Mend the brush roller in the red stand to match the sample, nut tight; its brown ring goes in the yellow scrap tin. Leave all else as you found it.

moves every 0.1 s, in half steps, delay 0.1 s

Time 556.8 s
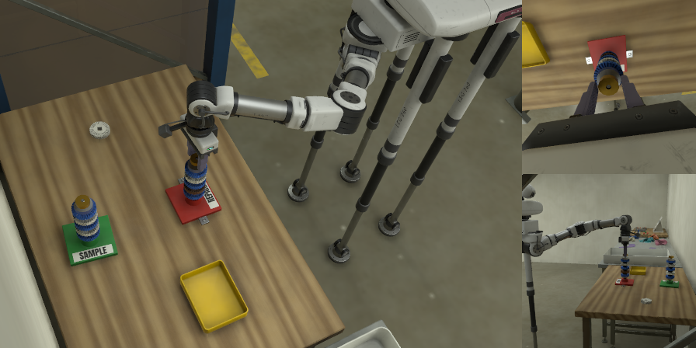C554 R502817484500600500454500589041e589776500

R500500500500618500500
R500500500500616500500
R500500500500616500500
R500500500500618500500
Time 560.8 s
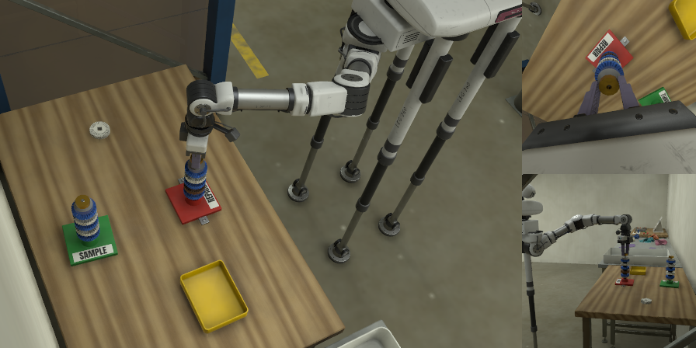C554 R502816484500600500494500400032e590765504

R500488500
R500474500
R502458497500504500500
R507452491500508500500
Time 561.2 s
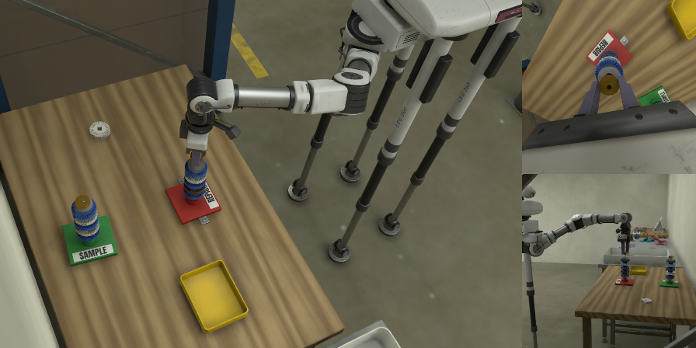C554 R502812484500600500494500400032e590764505

R520468480500520500500
R533492467500534500500
R544526456500552500500e538528477
R549552450500566500500
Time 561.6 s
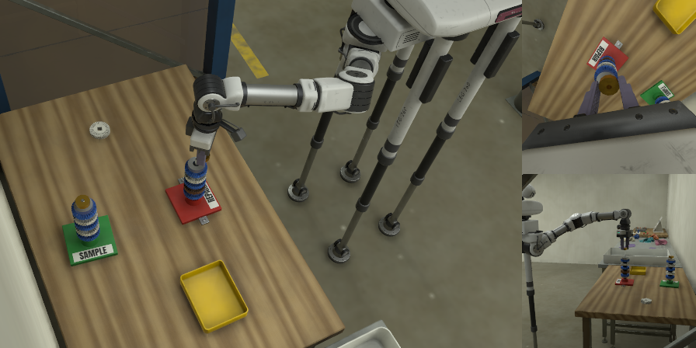C554 R507808479500600500475500403032e592762505

R549574450500572500500
R546582454500574500500
R543588458500574500500
R540588458500572500500
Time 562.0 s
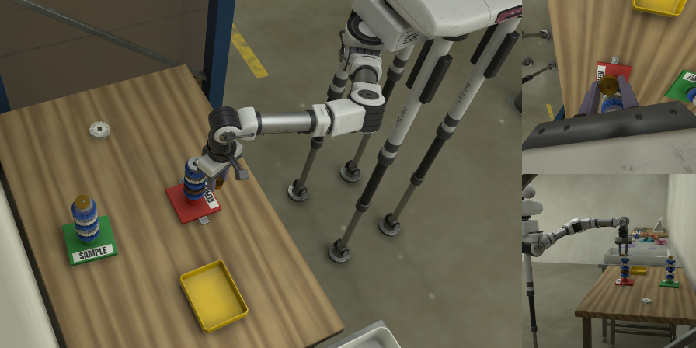C554 R517823469500600500431500428032e601771499

R543588458500572500500
R543586458500572500500
R537584463500564500500
R529582469500552500500
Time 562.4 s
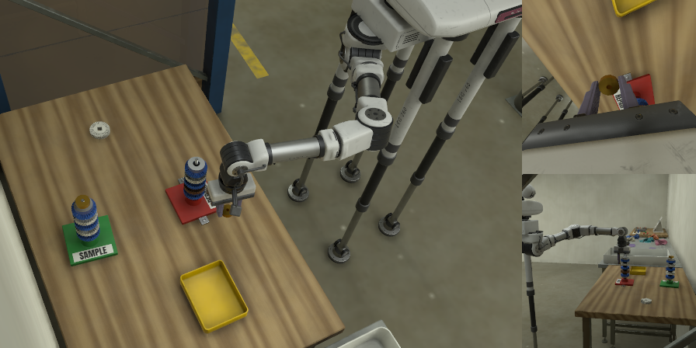C554 R526841460500600500404500471032e608782495

R520576480500536500500
R511570489500522500500
R504558495500510500500
R501548498
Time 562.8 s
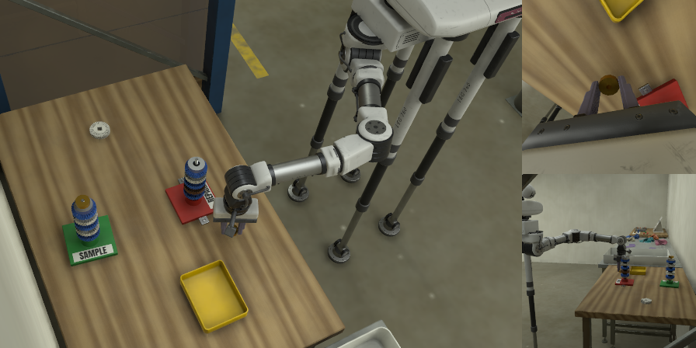C554 R530857456500600500400500494032e611791493

R500532500
R502522501
hold
R500502500
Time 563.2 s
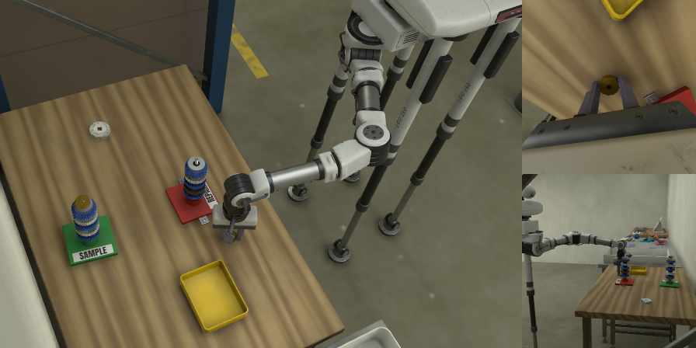C554 R530863456500600500400500494033e611795492

R500502500500500500500
hold
R500502500500500500518
hold
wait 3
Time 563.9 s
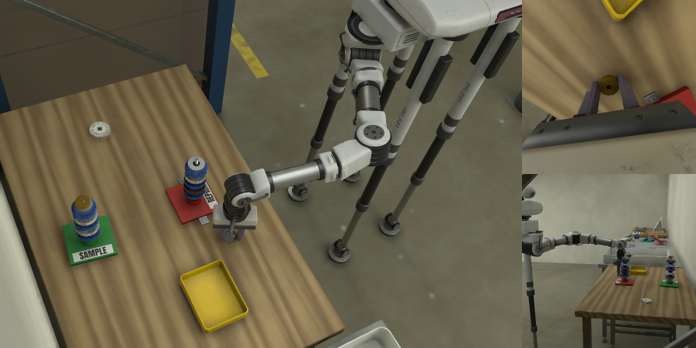C554 R530863456500600500400500494033e611795492

hold
R500498500500500500534
R500488500
R502474501497502500500
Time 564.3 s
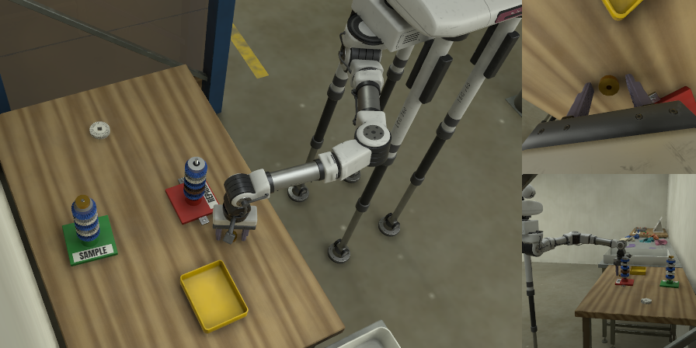C554 R530864456500600500400500494065e611795492

R505460509492512501500
R510452523484522501500
R512454540473540502500
R508462555464554505500
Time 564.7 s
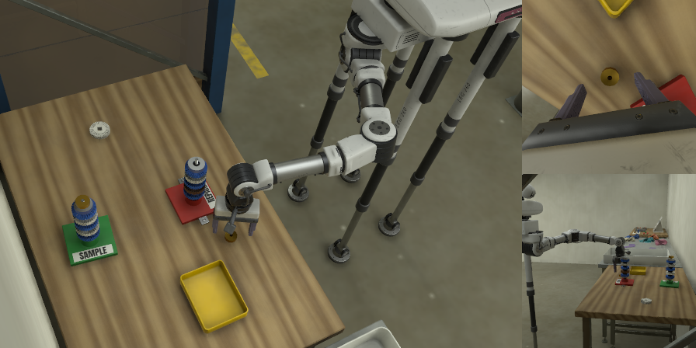C554 R531856458500600495400500502084e615790493

R494464563459562511500
R477462568459566516500
R463460570460566522500
R452460571462566526500e548498510
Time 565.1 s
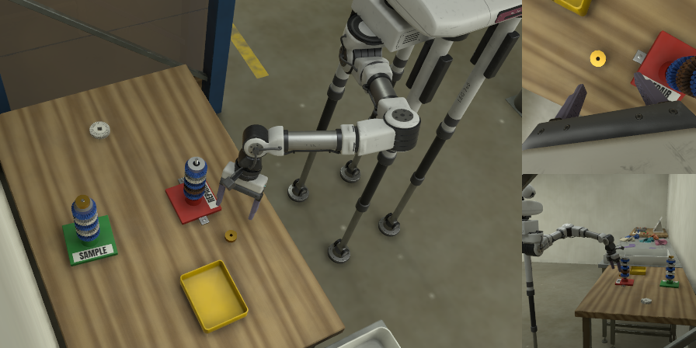C554 R530848470485594469410500543084e627781496

R440458570467566530500
R434458562471562531500
R426468539479548527500
R423478514487534520491
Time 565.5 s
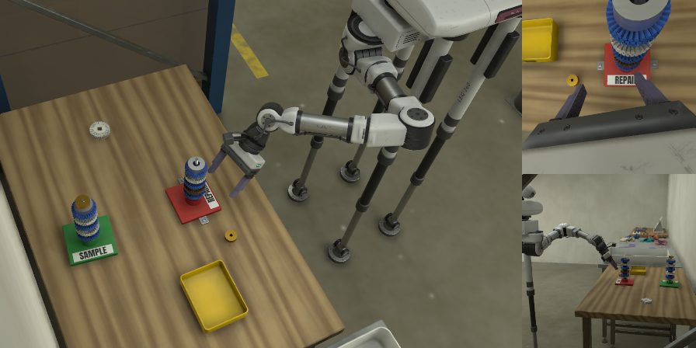C554 R518840484451579462439500579084e636782497

R431490491496518512500
R444496481498508506500
R459498481
R471500485
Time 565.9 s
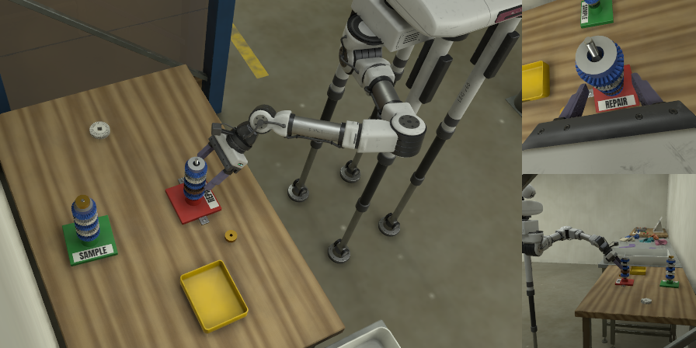C554 R504836484438571467453500588075e630786495

R486500492
hold
R501500498
hold
hold
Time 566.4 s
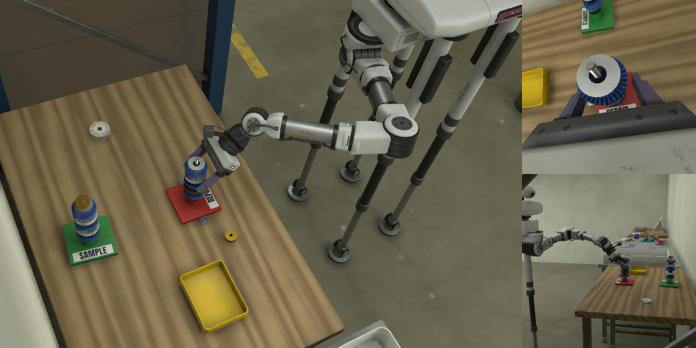C554 R500836482437571467453500588075e626787494

R500500497
R500500497500500500477
hold
hold
hold
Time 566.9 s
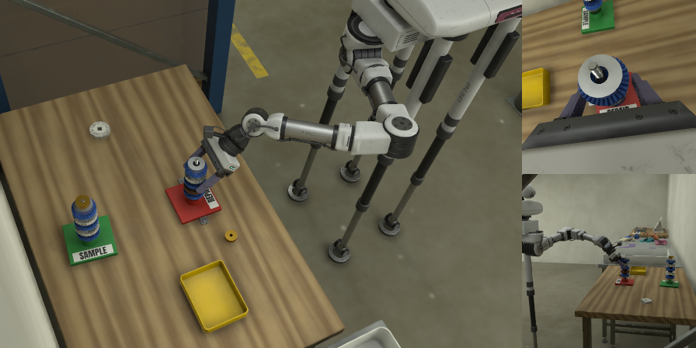C554 R500837482437571467453500588069e626787494

hold
hold
R498502499501500498494
hold
hold
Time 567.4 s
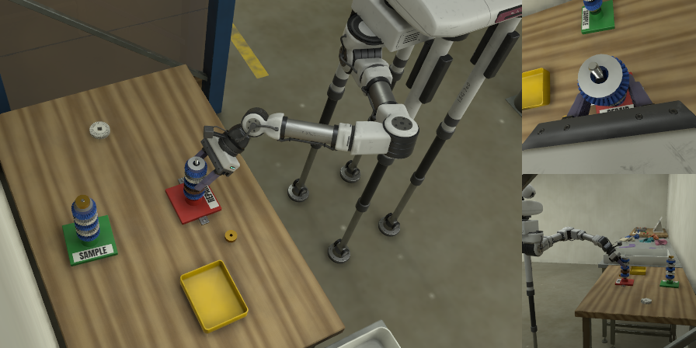C554 R500836482438571467453500588057e626787494

hold
R500490500
R500474500e502478504
R500446500
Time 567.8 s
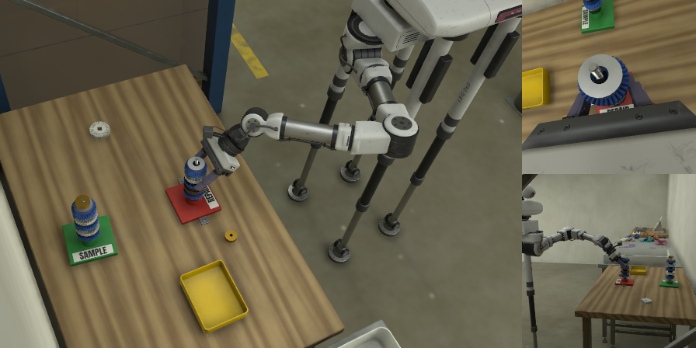C554 R500836482438571467453500588057e626787494

R500422500
R500410500
R500408500
R498408503
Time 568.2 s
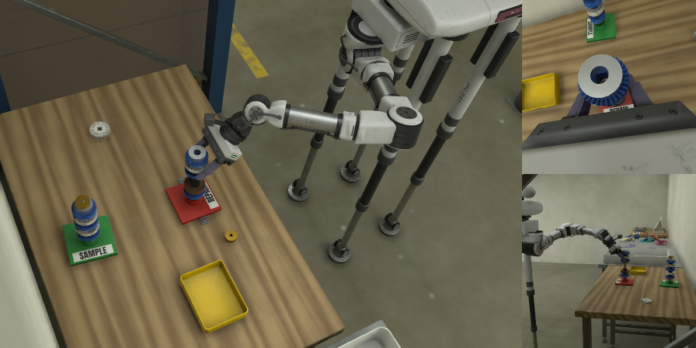C554 R500822482438571467453500588057e627779496

R495414509
R491434528e486488502
R486462547e478504496
R480500561
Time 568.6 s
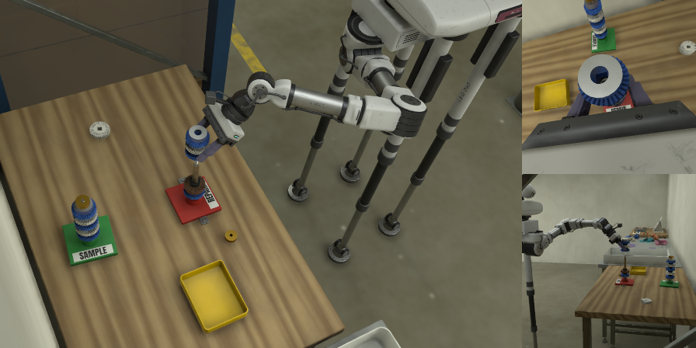C554 R499805485438571467453500588057e625772498

R480534565
R481564564
R482584559
R483594555
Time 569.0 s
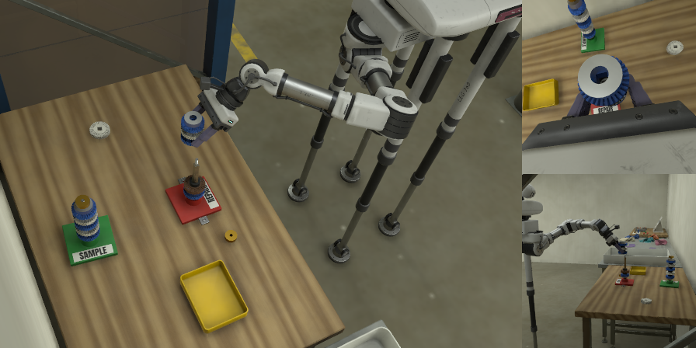C554 R495810497438571467453500588057e620773497

R484596553
R484594553
R485594552
R484594553
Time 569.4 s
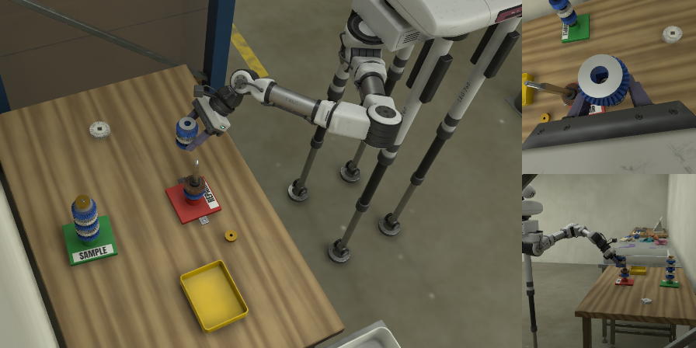C554 R492827507438571467453500588057e612781495

R487594553
R487590549e453538499
R489582540e459530501
R493568525e472528501
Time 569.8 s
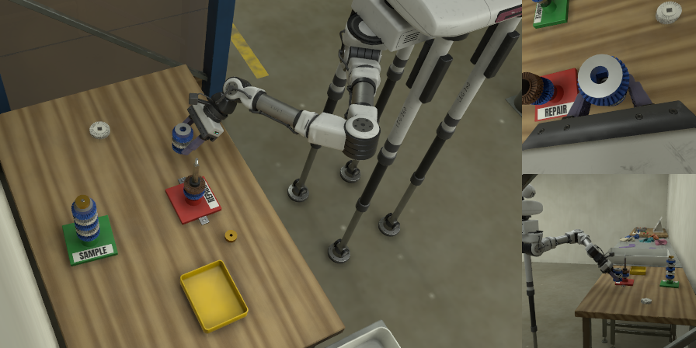C554 R489850519438571467453500588057e602791494

R497554510e486532499
R499536502e493524499
R500520500e498512499
R502510501
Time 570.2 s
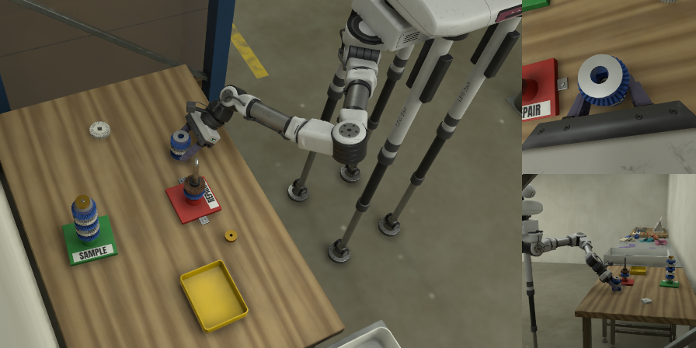C554 R487861522438571467453500588057e597797494

hold
R500504500
hold
R500500500500500500500
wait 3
R500500500500500500527
hold
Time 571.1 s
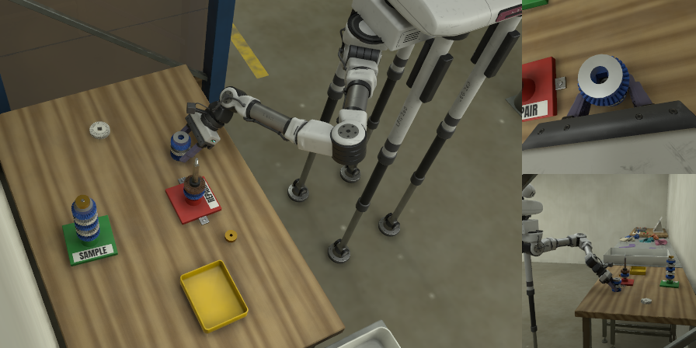C554 R488862522438571467453500588057e597798494

hold
hold
hold
hold
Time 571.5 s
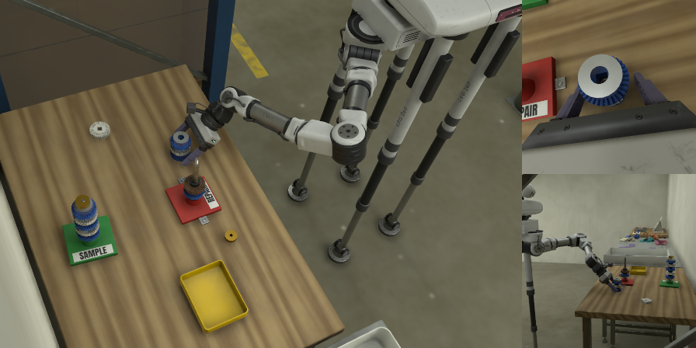C554 R488862522438571467453500588084e597798494

hold
R509498505
R520492510
R542480518
R564468522
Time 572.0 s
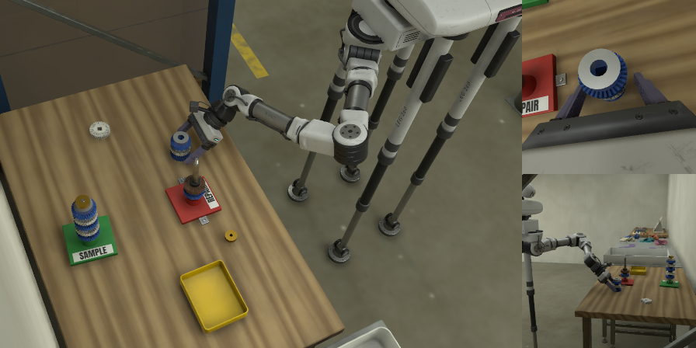C554 R490861524438571467454500589084e598797494

R578462510e566466496
R578462487e585460498
R571464454e603460504
R562470427e610464512
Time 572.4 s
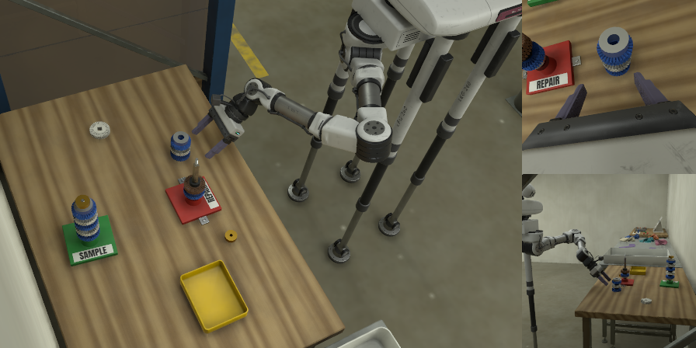C554 R506853524437571467453500589084e611791493

R548470406e608462518
R534470397e590462522
R518472395500498500500e561468520
R500474399e532470515
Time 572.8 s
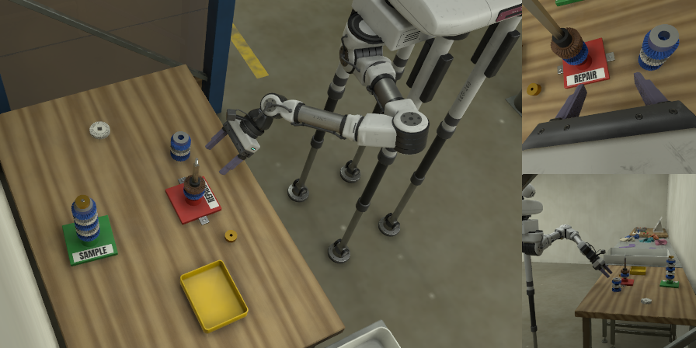C554 R515847505438571467453500588084e633784496

R478480412
R455486427500500500492
R445494447
R444498461
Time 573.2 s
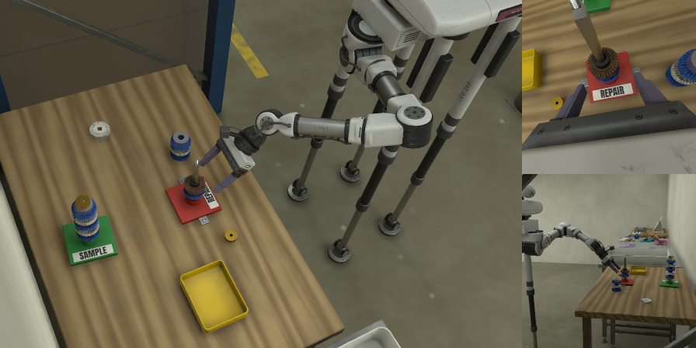C554 R511843489438571467453500588084e634780497

R454500474e458500492
R468500483
R482500491
hold
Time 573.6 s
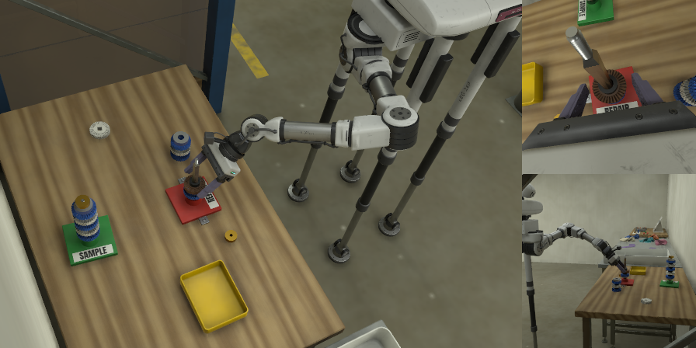C554 R501843482438571467453500588076e625780495

hold
hold
R500500500500500500477
hold
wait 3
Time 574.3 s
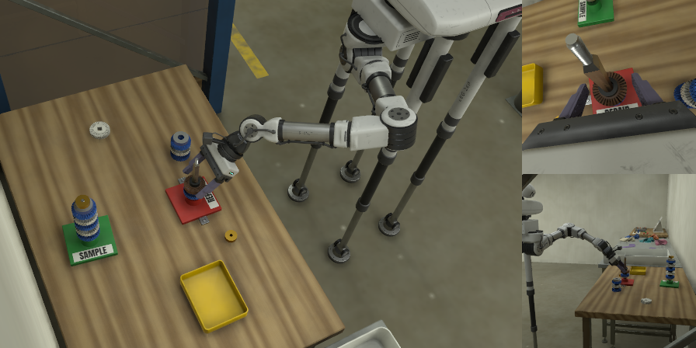C554 R500843482438571467453500588076e624780495

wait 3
R500500500500500500494
hold
hold
R500488500
R500470500
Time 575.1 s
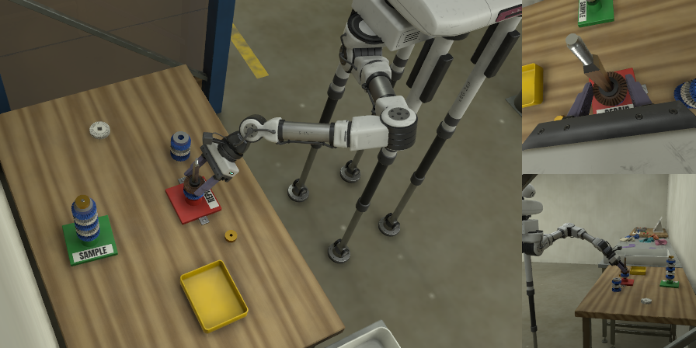C554 R500843482438571466453500588056e624780495

R500444500
R500422500e511472509
R500408500e512482507
R501402498e512484507
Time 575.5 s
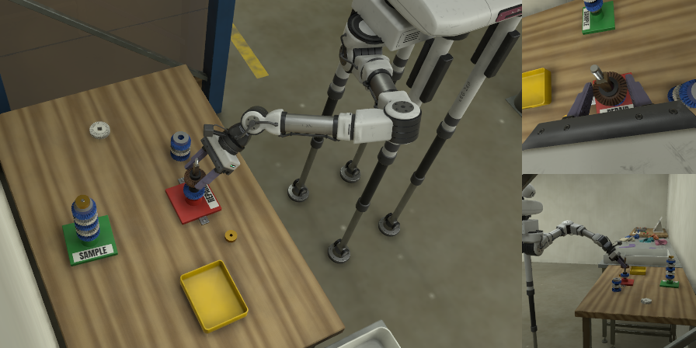C554 R500833482438571466453500588056e625775497

R500402500e508494503
R500406497e500492503
R501426488
R506448477
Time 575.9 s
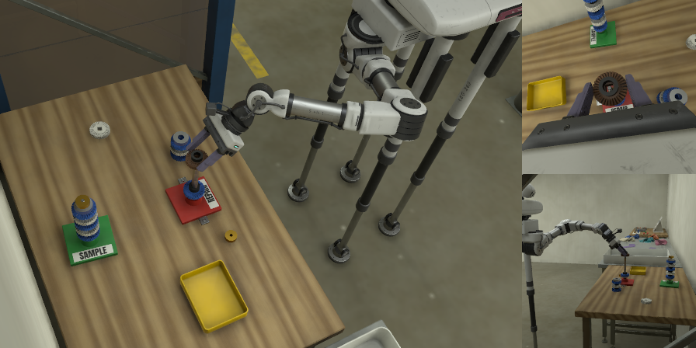C554 R500813482438571467453500588056e627773498

R514478450500502500500
R519504426
R523528409502502501500
R525542403500504500500
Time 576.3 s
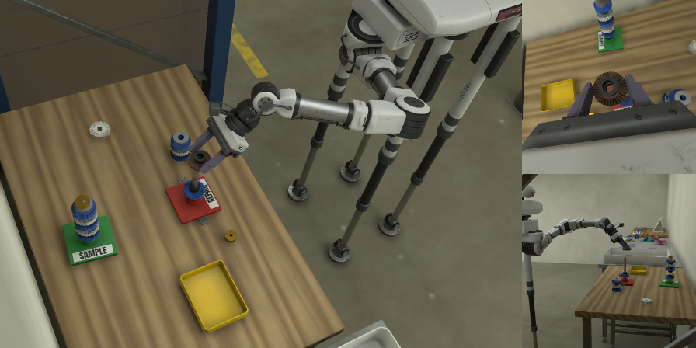C554 R503807473438571468454500589056e629774498

R525556406
R525564410499502502500
R524570414499502502500
R524574414500504500500
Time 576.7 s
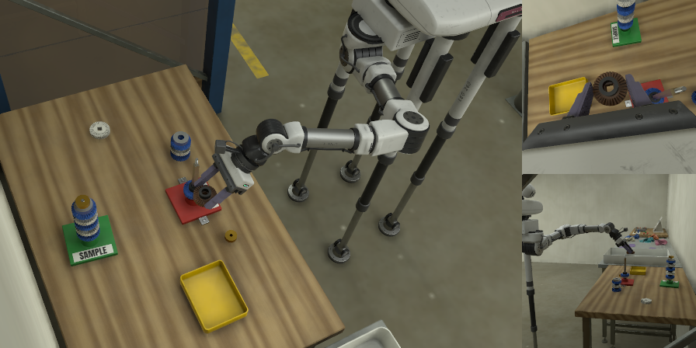C554 R508817453437571469456500590056e632785495

R522574416500504500500
R521574418
R521572418500502500500
R523572419500504500500
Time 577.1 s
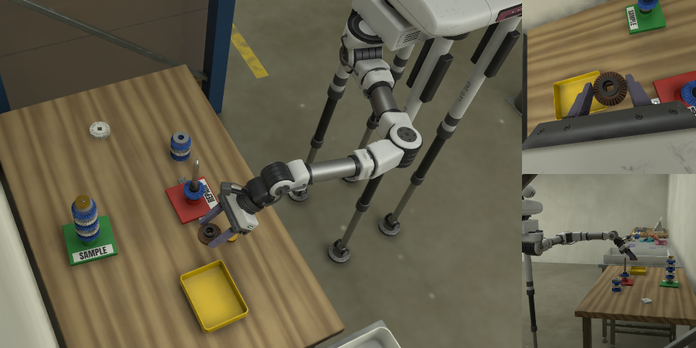C554 R513833436436571471458499591056e631797494

R522570423
R519562431497502500500
R512544449
R509526469500500500500
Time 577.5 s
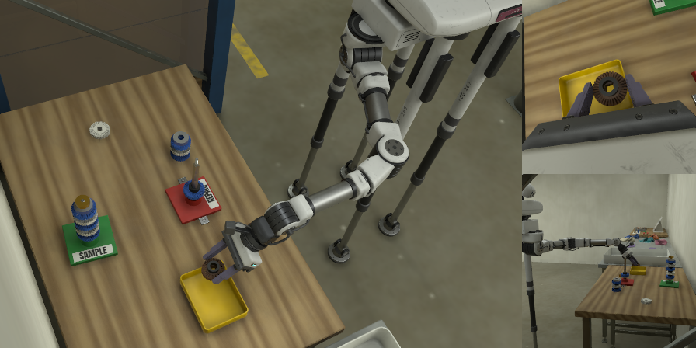C554 R517847420435571472460500592056e625808493

R504510485500500500500
R502504494
hold
hold
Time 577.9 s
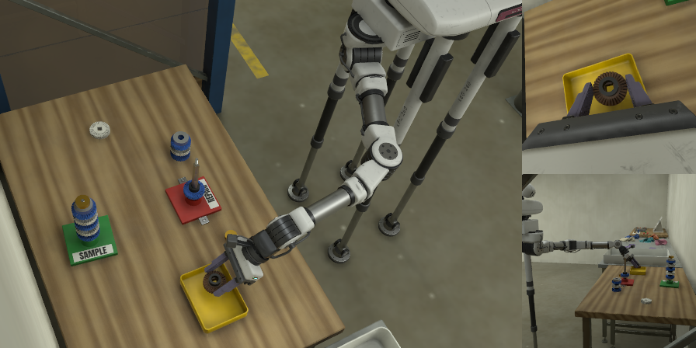C554 R518851415435571472461500592056e623810493

R500506500
R503516500
R505530497500502500500
R506538495
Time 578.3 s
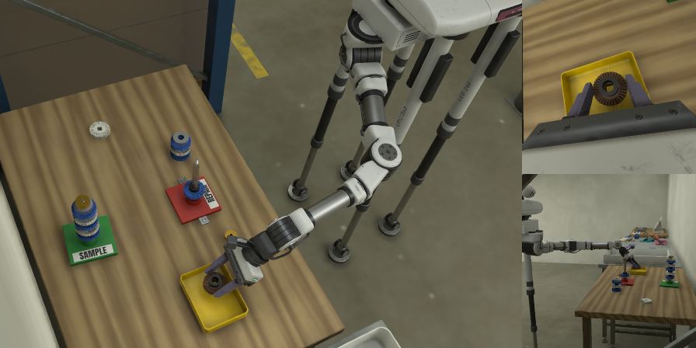C554 R519853415435571472461500592056e623811493

R502538497
R500532500
R500520500
R500514500
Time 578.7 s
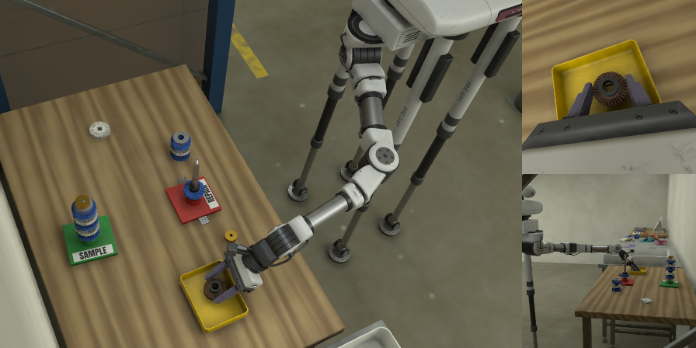C554 R519860415435571473462500592056e622815493

R500508500
hold
hold
R500504500500500500512
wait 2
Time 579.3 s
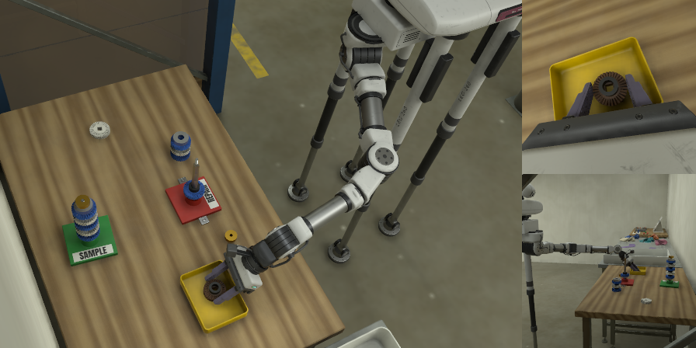C554 R519861415435571473462500592056e622816494

hold
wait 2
R500496500
R500488500
R500480500
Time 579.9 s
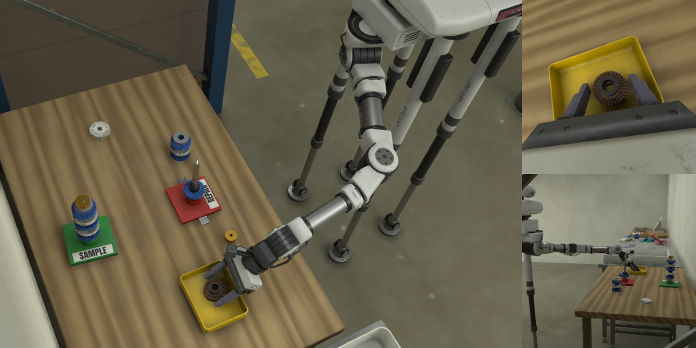C554 R519862415435571473462500592068e622816494

R498478499
R498484499
R499492502
hold
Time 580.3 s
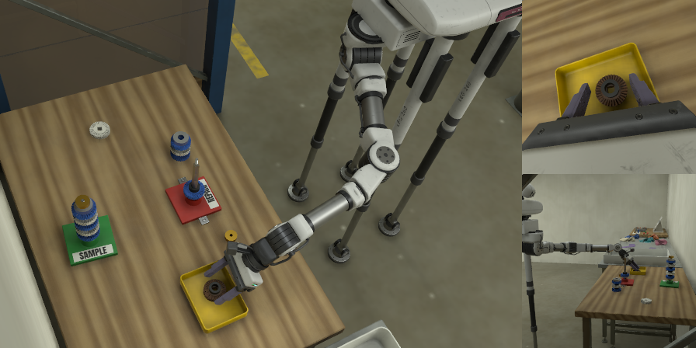C554 R519858414435571473462500592068e622814493

R500498500
R500500500500500500472
R500500500
R500500500
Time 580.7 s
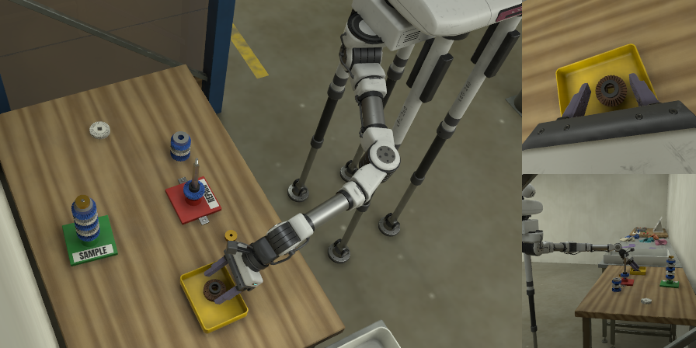C554 R519857415435571473461500592068e622814493

hold
hold
hold
R500500500500500500484
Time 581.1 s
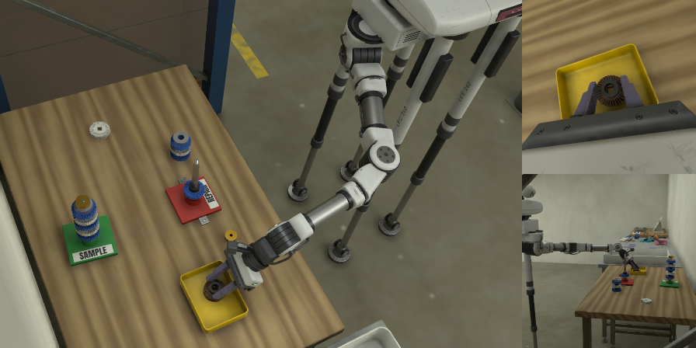C554 R519857415435571473461500592040e622814493

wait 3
R500500500500500500494
hold
hold
R500488500
R497474500
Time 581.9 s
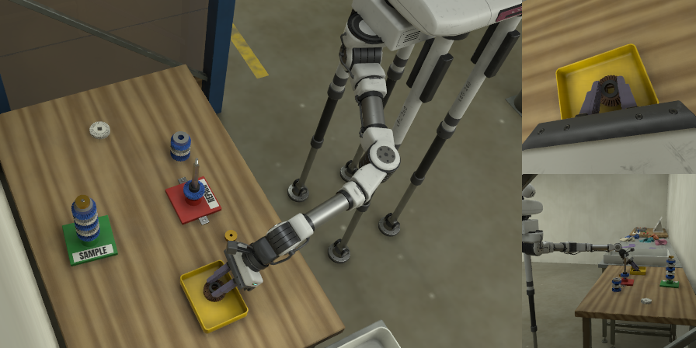C554 R519857415435571473461500592029e622814493

R488452506
R472438513500502500500
R448436525
R427444535500504500500
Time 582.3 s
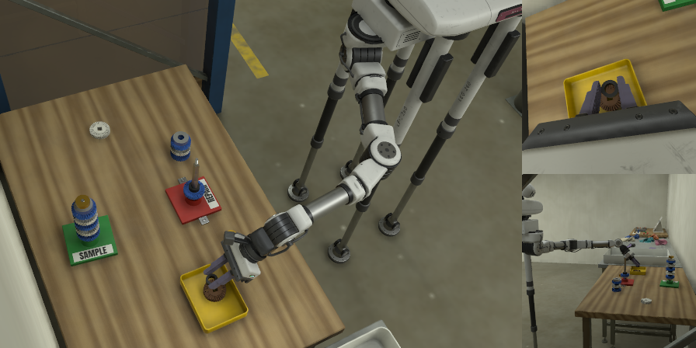C554 R515847416434571473462500593029e621809493

R416452543
R415456550500502500500
R416460559500502500500
R418466566500504500500
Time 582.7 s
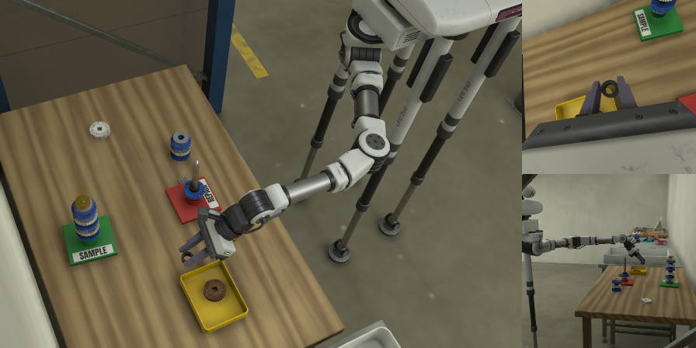C554 R498837426434571474464500593029e612802492

R421472572500504500500
R424478578500504500500
R429484584500504500500
R434490588500504500500
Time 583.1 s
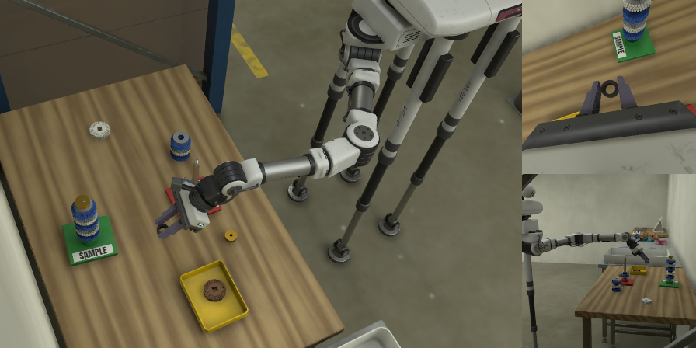C554 R482831441434571476466500594029e603797493

R439496592500504500500
R443500593
R448506596502504501500
R451510599
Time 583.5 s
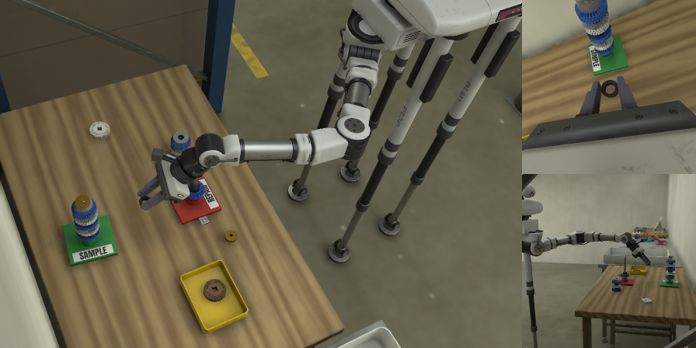C554 R469831460433571477468500595029e597793494

R455516600500504500500
R457518601
R461520602500504500500
R463522603
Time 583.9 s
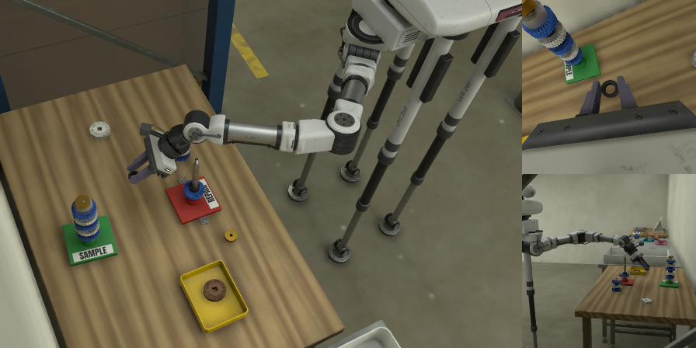C554 R460834481432571479471500596029e590791496

R463522603
R463522603501502498500
R462522600501504498500
R462522600500504500500
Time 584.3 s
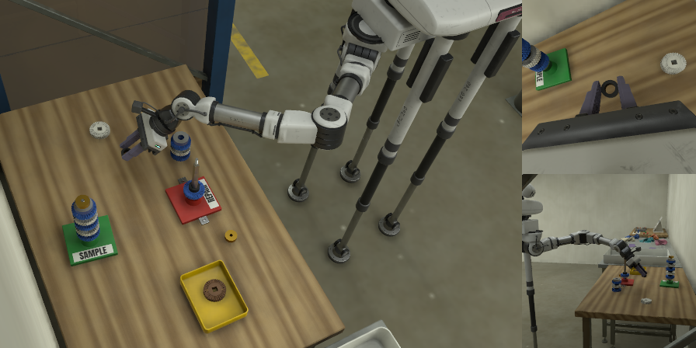C554 R453838500432571480472500596029e582790499

R462522600500504500500
R463522603
R464522601500502500500
R464524599500502500500e442506536
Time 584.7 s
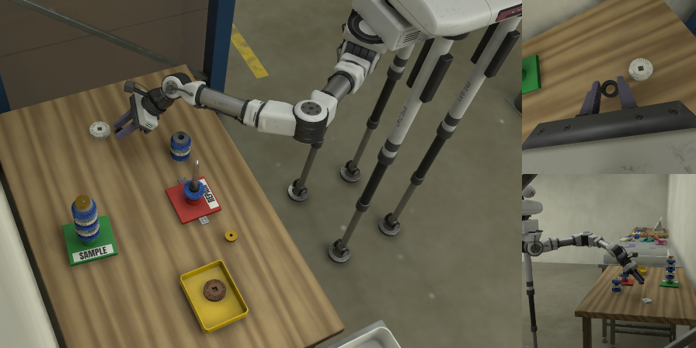C554 R444843524432571482475500597029e571792504

R470526581500504500500
R478526561
R490530533
R496528515
